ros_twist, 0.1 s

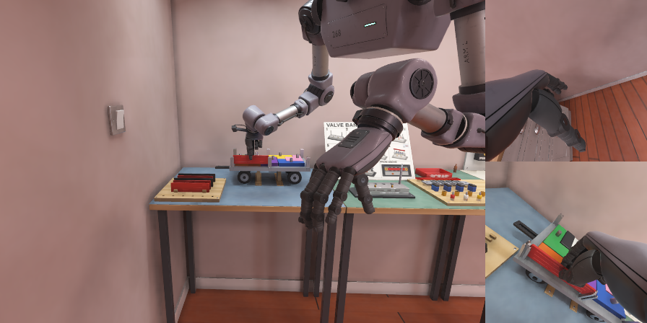R 154 -518 122, -4 -5 -100, -37 -93 6, 0, tips 15 40 124, 21 54 125, 5 54 125, -12 43 56, -28 40 51. L 340 301 222, -1 9 -100, -100 4 2, 96, tips 15 12 123, 26 -105 124, 5 -106 125, -16 -106 122, -40 -102 103. Base. Camera 636 643 415, -35 -91 -24, -93 36 0

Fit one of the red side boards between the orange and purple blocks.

right_twist: {linear: {x: 0.002, y: 0.001, z: -0.037}, angular: {x: 0.00, y: 0.00, z: 0.00}}
right_gripper: {position: 0.000}
right_thumb: {thumb_x: 0.000, thumb_y: 0.000, thumb_z: 0.000}
right_index: {index_x: 0.000, index_y: 0.000, index_z: 0.000}
right_middle: {middle_x: 0.000, middle_y: 0.000, middle_z: 0.000}
right_ring: {ring_x: 0.000, ring_y: 0.000, ring_z: 0.000}
right_little: {little_x: 0.000, little_y: 0.000, little_z: 0.000}
left_twist: {linear: {x: 0.000, y: 0.000, z: 0.000}, angular: {x: 0.00, y: 0.00, z: 0.00}}
left_gripper: {position: 0.096}
left_thumb: {thumb_x: 0.000, thumb_y: 0.000, thumb_z: 0.000}
left_index: {index_x: 0.000, index_y: 0.000, index_z: 0.000}
left_middle: {middle_x: 0.000, middle_y: 0.000, middle_z: 0.000}
left_ring: {ring_x: 0.000, ring_y: 0.000, ring_z: 0.000}
left_little: {little_x: 0.000, little_y: 0.000, little_z: 0.000}
cmd_vel: {linear: {x: 0.000, y: 0.000}, angular: {z: 0.00}}
